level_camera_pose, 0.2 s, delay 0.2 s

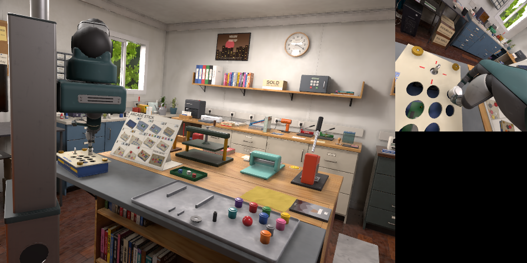R -525 355 1316, 0 100 0, -34 0 94, 12, tips 15 28 124, 15 65 125, 6 45 62. Base. Camera 452, 1 16 99, 100 -9 0
R369589579500600500466500594012t500500500i500500500m500500500 B500500500

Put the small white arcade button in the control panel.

R369591579499600500466499594000t501510498i502491498
